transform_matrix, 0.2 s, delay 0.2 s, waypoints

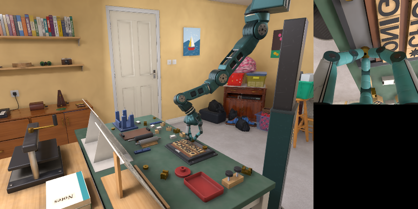R 276 357 41, 0 0 -100, 90 44 0, 11, tips 0 -13 150, 12 7 150, -12 7 150. Base. Camera -231 1276 526, 62 -74 -26, -77 -64 -3
matrix: -0.443 0.896 0.002 0.276 0.896 0.443 -0.003 0.357 -0.004 0.000 -1.000 0.041; gripper: 0.011; thumb: 0.000 -0.013 0.150; index: 0.012 0.007 0.150; middle: -0.012 0.007 0.150
base: 0.000 0.000 0.000

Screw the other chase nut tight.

matrix: 0.382 0.924 0.002 0.274 0.924 -0.382 0.002 0.358 0.002 0.001 -1.000 0.037; gripper: 0.009; thumb: 0.000 -0.013 0.151; index: 0.010 0.006 0.149; middle: -0.011 0.006 0.149
base: 0.000 0.000 0.001
